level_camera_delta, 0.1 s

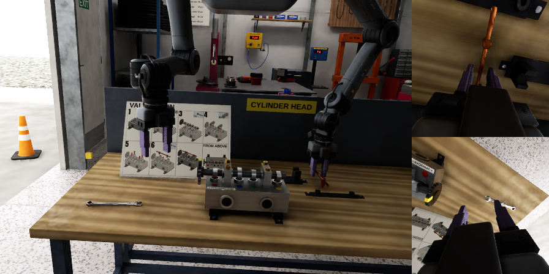R -130 292 844, 0 100 0, -79 0 -62, 60. L 458 461 1129, 0 100 0, -100 0 1, 32. Base. Camera 495, 1 28 96, 100 -4 0

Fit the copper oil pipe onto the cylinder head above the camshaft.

L500500500500500500468
